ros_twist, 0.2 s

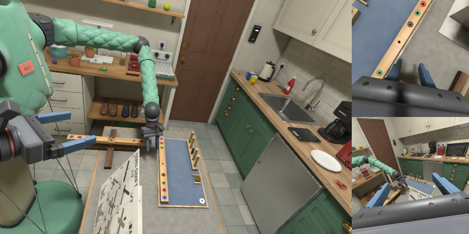R 464 -419 530, 70 69 -18, 71 -71 5, 110. L 696 -24 95, 15 -38 -91, -93 -37 0, 44. Camera 613 -803 872, 17 81 -57, 98 -6 21

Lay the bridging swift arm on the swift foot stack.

right_twist: {linear: {x: 0.000, y: -0.002, z: -0.001}, angular: {x: 0.00, y: 0.00, z: 0.00}}
right_gripper: {position: 0.110}
left_twist: {linear: {x: 0.142, y: -0.026, z: -0.041}, angular: {x: 0.01, y: 0.00, z: -0.70}}
left_gripper: {position: 0.043}
